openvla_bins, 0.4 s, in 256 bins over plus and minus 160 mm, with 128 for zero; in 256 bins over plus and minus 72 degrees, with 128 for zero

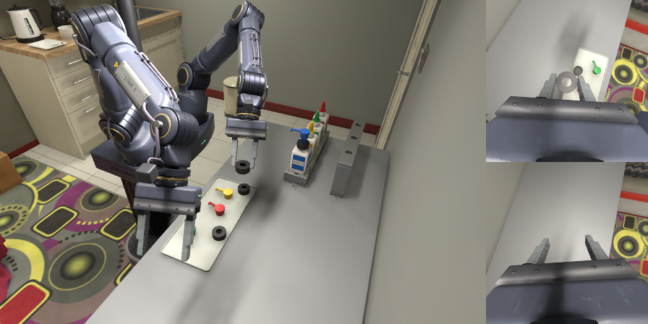R -144 162 534, -9 100 0, -99 -9 10, 72. L 0 4 818, -11 99 -5, -99 -10 12, 41. Base. Camera 722, 0 -79 -62

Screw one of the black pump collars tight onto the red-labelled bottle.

128 128 128 128 128 128 166 177 83 172 128 107 111 72 128 128 128
